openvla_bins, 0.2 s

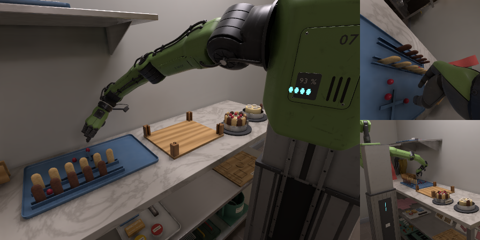R -398 78 818, -54 76 36, -4 40 -91, 13, tips 14 27 124, 15 66 125, 6 43 74, -10 40 66. Base. Camera 1323, -3 -92 -39

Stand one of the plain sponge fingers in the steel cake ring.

148 128 118 128 90 111 36 128 128 128 128 128 128 128 128 128 128 128 128 128 128 128
